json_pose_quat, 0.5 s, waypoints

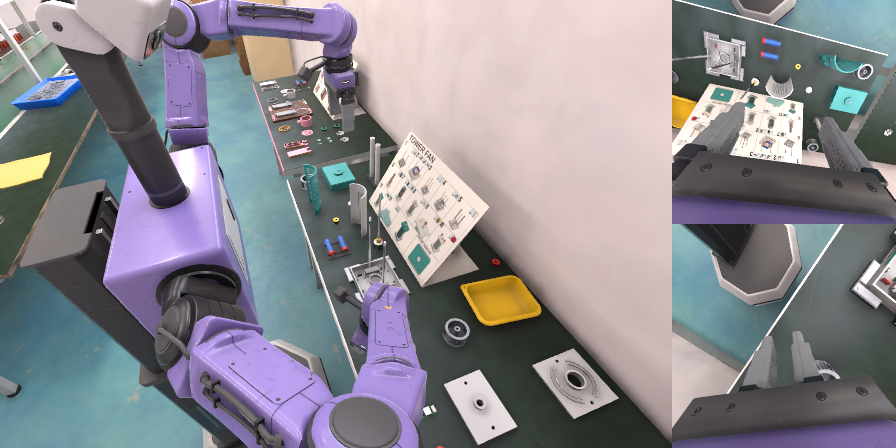R 329 -198 89, -16 22 -96, 73 68 4, 23. L 457 236 421, 0 0 -100, 0 100 0, 94. Base. Camera 202 -530 812, 19 70 -69, 94 -33 -7
{"right": {"position": [0.329, -0.198, 0.089], "rotation": [0.117, -0.391, -0.910, -0.073], "gripper": 0.023}, "left": {"position": [0.457, 0.236, 0.421], "rotation": [0.000, 0.000, 1.000, 0.000], "gripper": 0.094}, "base": [0.000, 0.000, 0.000]}

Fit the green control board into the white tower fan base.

{"right": {"position": [0.388, -0.337, 0.073], "rotation": [0.246, -0.573, -0.748, -0.225]}}
